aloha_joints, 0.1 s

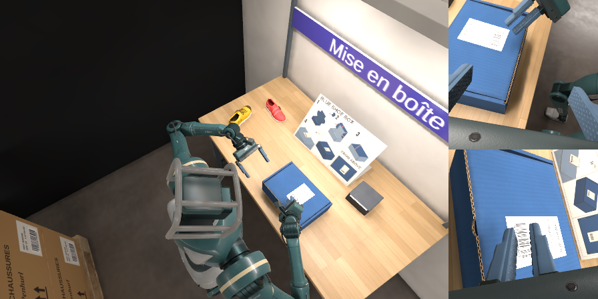R joints 25 37 -46 132 -147 62 -42, 411 -29 161, 54 62 -58, 71 4 70, 16. L joints 26 72 -21 133 -70 60 -38, 348 155 263, 15 -78 -61, -99 -14 -6, 110. Torso joints 422. Base. Camera 27 -309 1352, 19 49 -85, 86 -50 -10
[0.452, 1.258, -0.363, 2.315, -1.227, 1.053, -0.671, 1.00, 0.431, 0.647, -0.798, 2.305, -2.561, 1.075, -0.733, 0.14, 0.422, 0.000, 0.000, 0.000]

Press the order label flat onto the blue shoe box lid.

[0.452, 1.258, -0.363, 2.316, -1.227, 1.053, -0.671, 1.00, 0.488, 0.587, -0.774, 2.207, -2.497, 1.106, -0.695, 0.02, 0.422, 0.000, 0.000, 0.000]
